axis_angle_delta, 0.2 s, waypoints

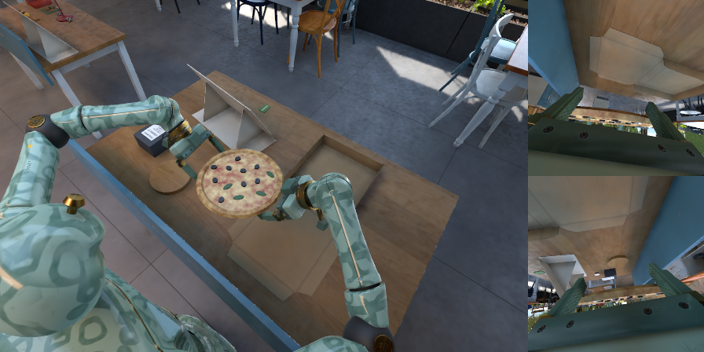R 523 -107 277, -2 70 -71, -100 -2 1, 110. L 522 109 281, 1 -70 -72, 100 0 1, 110. Base. Camera 169 -294 924, 51 31 -80, 53 -85 0

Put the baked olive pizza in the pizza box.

right position: 0.0 0.1 0.0
left position: 0.0 -0.1 0.0; rotation: 0.74 0.67 -0.08 0.1; gripper: 11.0
base: -0.2 -0.9 0.3
